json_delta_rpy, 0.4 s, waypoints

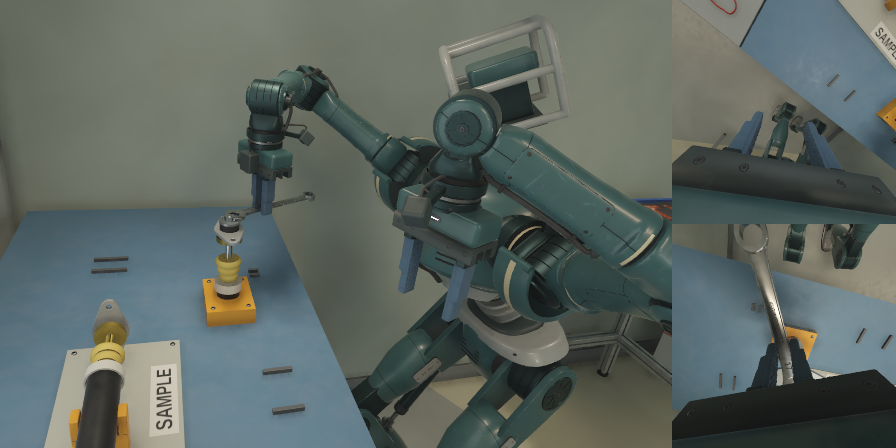R 419 -166 200, 0 0 -100, -33 94 0, 18. L 361 308 282, 1 -1 -100, 30 -95 1, 57. Base. Camera 706 734 603, -41 -81 -41, -91 40 10

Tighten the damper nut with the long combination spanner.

{"right": {"position": {"x": 6.7, "y": 6.0, "z": 0.1}, "rotation": {"roll": 0.0, "pitch": 0.0, "yaw": -0.1}, "grip": 0.00}, "left": {"position": {"x": -0.2, "y": 0.0, "z": 0.1}}, "base": {"forward": 0.1, "left": -0.1, "turn_left": 0.0}}
